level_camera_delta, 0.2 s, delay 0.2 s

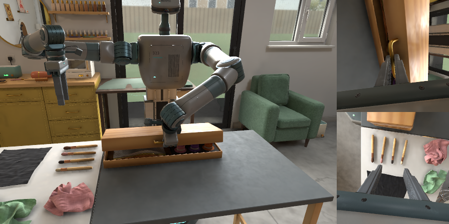R -437 292 895, 0 100 1, 17 1 -99, 58. L -7 482 878, -10 77 63, -14 -64 75, 10. Base. Camera 600, 0 36 93, 100 -1 0

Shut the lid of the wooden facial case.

R500500500 L499508499501500501498 B500500500
